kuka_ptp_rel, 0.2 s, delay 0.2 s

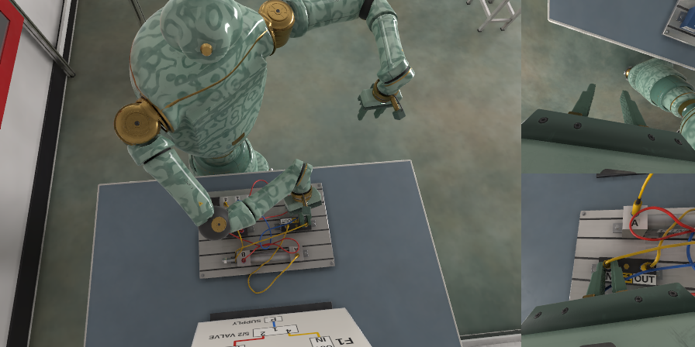R joints 73 9 -94 91 72 -117 149, 512 -29 863, 53 -24 -82, -41 -91 0, 12. L joints 88 70 -76 116 129 -118 -130, 420 342 1019, 1 0 -100, -58 -81 0, 46. Torso joints 330. Base. Camera 535 -291 1904, -23 25 -94, 70 72 2

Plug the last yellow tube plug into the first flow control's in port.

R: PTP_REL {A1 0.01, A2 0.02, A3 -0.01, A4 0.06, A5 0.02, A6 -0.04, A7 0.05}
R: GRIP(23.6)
L: PTP_REL {A1 0.01, A2 0.02, A3 0.00, A4 0.05, A5 0.01, A6 0.00, A7 0.03}
